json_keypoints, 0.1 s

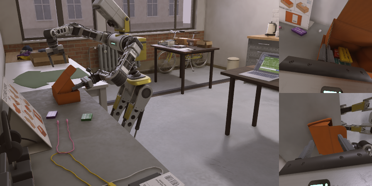R 500 -63 239, -18 0 -98, -98 1 18, 79. L 455 110 96, 96 3 -28, 4 -100 5, 2. Base. Camera 771 1696 563, -43 -85 -31, -89 46 -2
{"right": {"points": [521.8, -63.3, 356.5, 548.5, -63.7, 229.5, 451.1, -63.1, 247.6]}, "left": {"points": [339.6, 106.8, 129.5, 455.2, 99.3, 96.5, 454.3, 121.2, 95.5]}, "base": [0.0, 0.0, 0.000]}

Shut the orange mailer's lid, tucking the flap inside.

{"right": {"points": [518.1, -30.8, 340.3, 537.6, -31.6, 212.0, 441.4, -30.1, 235.6]}, "left": {"points": [340.0, 106.9, 129.5, 455.5, 100.2, 96.0, 454.6, 120.1, 95.0]}}
